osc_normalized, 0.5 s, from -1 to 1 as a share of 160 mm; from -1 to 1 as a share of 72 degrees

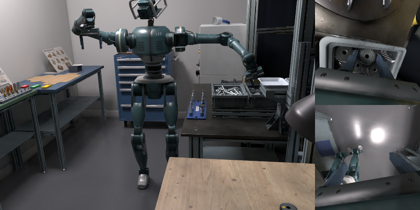R 309 -368 1227, 0 0 -100, 0 -100 0, 110. L 308 720 937, -13 39 -91, 13 92 38, 48. Base. Camera 2158 184 1410, -95 -7 -30, -6 100 -4

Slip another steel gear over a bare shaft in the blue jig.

[0.000, 0.000, 0.000, 0.000, 0.000, 0.000, -1.00, 0.003, 0.002, -0.001, 0.001, 0.001, 0.002, 0.43, 0.000, 0.000, 0.000]
